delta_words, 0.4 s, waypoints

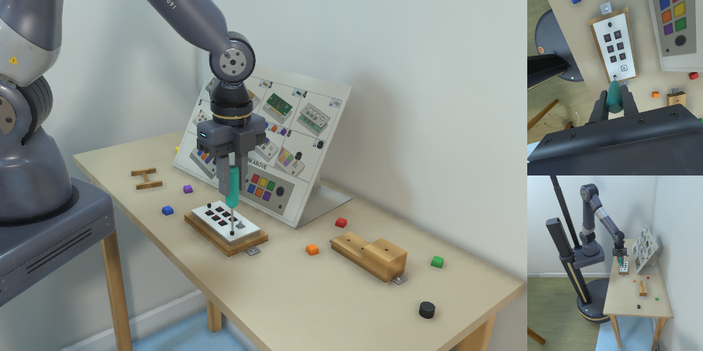R -50 377 754, -1 100 0, 78 1 63, 24. Camera 1308, 1 43 90, 100 -1 0

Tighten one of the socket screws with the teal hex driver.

R up 1 away 1 ccw 28 close 23
